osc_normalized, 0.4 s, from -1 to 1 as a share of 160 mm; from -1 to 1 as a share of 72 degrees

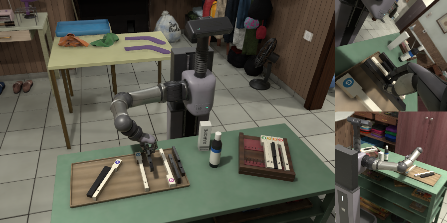R 421 -354 95, 0 0 -100, -2 100 0, 8, tips 13 30 105, 20 51 106, 5 50 106, -9 34 49. Base. Camera 1377 -507 945, -81 20 -55, 23 97 2

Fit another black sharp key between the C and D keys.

[-0.002, 0.000, 0.004, 0.000, 0.000, 0.000, 1.00, 0.000, 0.000, 0.000, 0.000, 0.000, 0.000, 0.000, 0.000, 0.000, 0.000, 0.005, -0.010, 0.000, 0.000, 0.000]
